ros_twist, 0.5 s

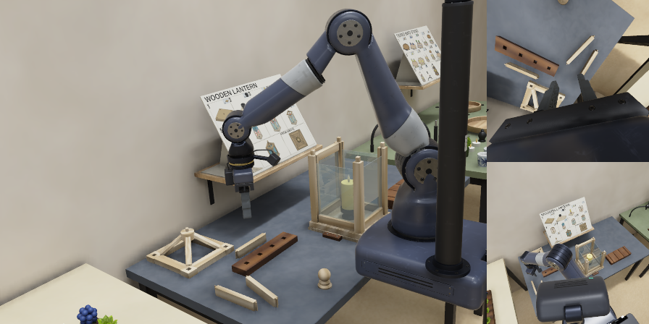R 418 254 948, 0 -1 -100, -69 72 -1, 40. Base. Camera -384 1112 1462, 65 -70 -31, -75 -65 -9

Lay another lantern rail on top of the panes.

twist: {linear: {x: -0.071, y: 0.032, z: -0.147}, angular: {x: 0.01, y: -0.01, z: -1.36}}
gripper: {position: 0.040}
cmd_vel: {linear: {x: 0.000, y: 0.000}, angular: {z: 0.000}}
